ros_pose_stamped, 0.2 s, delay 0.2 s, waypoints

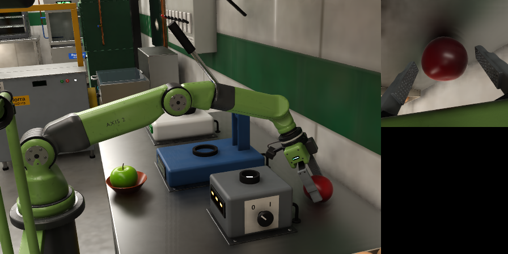R 678 -64 39, 39 -26 -88, 58 82 1, 104. Camera 114 -936 544, 24 92 -31, 96 -26 -4
pose: {position: {x: 0.6785, y: -0.0644, z: 0.0395}, orientation: {x: 0.296, y: 0.924, z: -0.069, w: 0.233}}
gripper: {position: 0.1039}

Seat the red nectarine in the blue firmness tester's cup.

pose: {position: {x: 0.6804, y: -0.0653, z: 0.0364}, orientation: {x: 0.294, y: 0.924, z: -0.071, w: 0.235}}
gripper: {position: 0.0699}
